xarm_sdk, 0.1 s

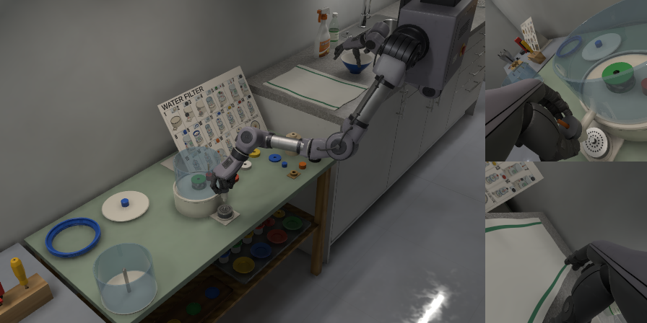R 443 -351 315, 19 -25 -95, 98 7 18, 96, tips 15 -12 123, 26 105 124, 5 106 125, -16 106 122, -40 102 103. L 500 556 139, 0 -1 -100, -50 -87 1, 33, tips 15 -23 124, 23 -72 126, 5 -71 125, -12 -41 59, -27 -39 54. Base. Camera -386 1679 1245, 48 -67 -57, -82 -56 -3
right.set_servo_cartesian([442.7, -350.5, 315.2, 169.1, 15.0, 91.2])
right.set_gripper_position(850)
right.move_thumb(15.0, -12.1, 123.1)
right.move_index(25.9, 105.4, 124.4)
right.move_middle(5.0, 106.3, 125.3)
right.move_ring(-16.1, 106.2, 121.7)
right.move_little(-39.7, 102.0, 103.2)
left.set_servo_cartesian([500.2, 555.8, 139.1, 179.6, -0.3, -29.9])
left.set_gripper_position(295)
left.move_thumb(14.7, -23.2, 124.2)
left.move_index(22.7, -71.9, 125.6)
left.move_middle(5.0, -71.1, 125.0)
left.move_ring(-11.6, -41.5, 59.3)
left.move_little(-27.4, -38.8, 53.9)
base.move(0.0, 0.0, 0.0)

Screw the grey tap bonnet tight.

right.set_servo_cartesian([443.3, -350.6, 315.4, 169.1, 14.9, 91.2])
left.set_servo_cartesian([501.8, 556.4, 139.9, 179.6, 0.2, -2.2])
left.set_gripper_position(339)
left.move_thumb(15.3, -21.4, 124.2)
left.move_index(22.7, -74.6, 125.5)
left.move_middle(5.0, -72.8, 125.1)
left.move_ring(-11.5, -41.6, 59.1)
left.move_little(-27.2, -39.0, 53.6)
